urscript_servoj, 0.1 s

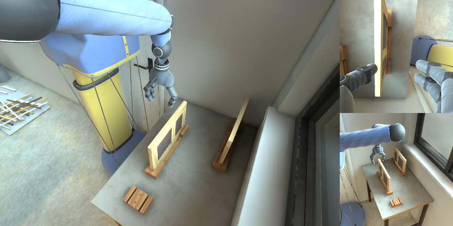R joints 109 25 -111 134 -69 5 8, 504 -50 357, -3 -1 -100, -99 -15 4, 79, tips 0 -51 177, 15 50 178, -15 50 178. Torso joints 923. Base. Camera 922 -527 929, -42 55 -72, 79 62 2
servoj([1.9020, 0.4342, -1.9394, 2.3418, -1.2060, 0.0954, 0.1413])
rq_move(123)
set_thumb([0.000, -0.051, 0.177])
set_index([0.015, 0.050, 0.178])
set_middle([-0.015, 0.050, 0.178])
set_torso([0.923])
set_base([0.000, 0.000, 0.0000])

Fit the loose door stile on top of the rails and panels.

servoj([1.9517, 0.4389, -1.8932, 2.4513, -1.2076, 0.1490, 0.2519])
rq_move(122)
set_thumb([0.000, -0.052, 0.177])
set_index([0.015, 0.051, 0.178])
set_middle([-0.015, 0.051, 0.178])
set_base([0.000, 0.000, -0.0001])
